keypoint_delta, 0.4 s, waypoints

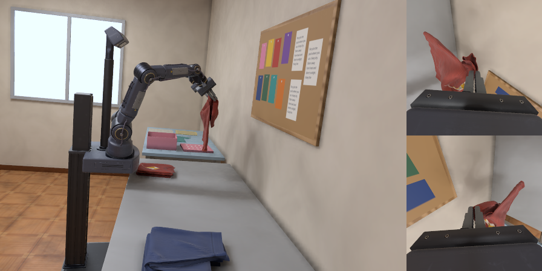R 79 106 2036, 62 67 41, -71 70 -7, 4. L 41 107 2413, 70 66 -27, 70 -71 7, 3. Base. Camera 642, 2 16 99, 100 -10 0

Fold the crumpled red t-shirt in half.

R500500502497504500503497501 L500501502497502499503496500 B496494498
